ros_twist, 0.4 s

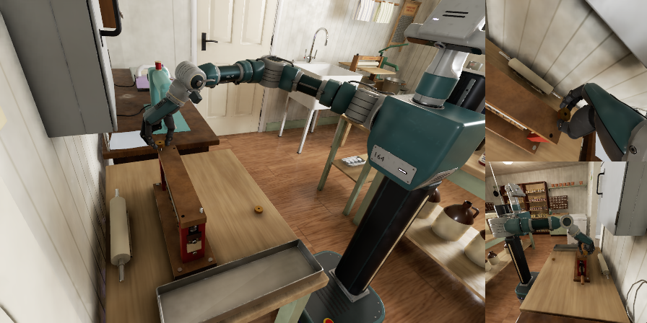R 685 -348 950, 0 0 -100, 100 6 0, 22, tips 16 28 124, 24 64 125, 6 66 125, -9 40 59, -21 40 53. Base. Camera 765 343 1339, -40 -74 -55, -90 42 10

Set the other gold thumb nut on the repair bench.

twist: {linear: {x: -0.058, y: -0.024, z: 0.046}, angular: {x: 0.00, y: 0.00, z: -0.01}}
gripper: {position: 0.007}
thumb: {thumb_x: -0.001, thumb_y: 0.008, thumb_z: -0.002}
index: {index_x: -0.002, index_y: -0.004, index_z: -0.001}
middle: {middle_x: 0.000, middle_y: 0.000, middle_z: 0.000}
ring: {ring_x: -0.002, ring_y: 0.004, ring_z: -0.005}
little: {little_x: -0.001, little_y: 0.002, little_z: -0.003}
cmd_vel: {linear: {x: 0.000, y: 0.000}, angular: {z: 0.000}}
